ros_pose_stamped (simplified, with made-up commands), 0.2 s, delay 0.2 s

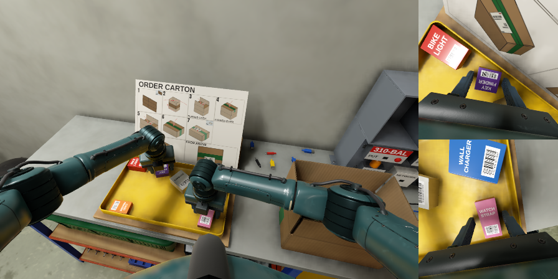R 422 7 39, 5 -2 -100, -26 -96 1, 60. L 592 177 39, 23 4 -97, 21 -98 0, 63. Base. Head 0 44. Camera 111 0 656, 72 0 -70, 0 -100 0
right_pose: {position: {x: 0.4220, y: 0.0074, z: 0.0388}, orientation: {x: 0.991, y: -0.132, z: 0.025, w: 0.006}}
right_gripper: {position: 0.0604}
left_pose: {position: {x: 0.5923, y: 0.1769, z: 0.0394}, orientation: {x: -0.988, y: -0.104, z: -0.116, w: 0.010}}
left_gripper: {position: 0.0625}
base: {forward: 0.0000, left: 0.0000, turn_left: 0.000}
head: {pan: -0.001, tilt: 0.769}

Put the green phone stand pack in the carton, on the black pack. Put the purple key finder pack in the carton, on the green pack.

right_pose: {position: {x: 0.4220, y: 0.0074, z: 0.0354}, orientation: {x: 0.991, y: -0.132, z: 0.025, w: 0.006}}
left_pose: {position: {x: 0.5922, y: 0.1771, z: 0.0363}, orientation: {x: -0.988, y: -0.104, z: -0.116, w: 0.010}}
